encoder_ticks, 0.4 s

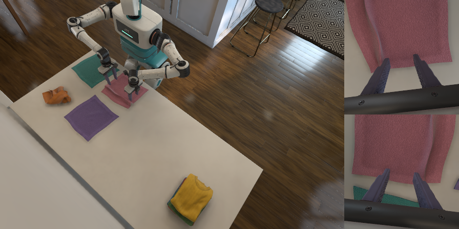R joints 94 10 -96 97 -86 79 -3, 392 49 844, 0 10 -100, 100 0 0, 56. L joints 116 62 -122 119 -80 72 -38, 391 258 843, 0 -11 -99, -100 0 0, 56. Torso joints 282. Base. Camera 944 901 2128, -42 -23 -88, -61 79 9
3123,2158,960,3155,1071,2949,2016,56,3366,2755,662,3402,1141,2867,1610,56,282,0,0,2048

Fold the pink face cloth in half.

3101,2157,942,3158,1048,2929,2021,56,3348,2750,639,3404,1118,2835,1615,56,280,0,0,2048
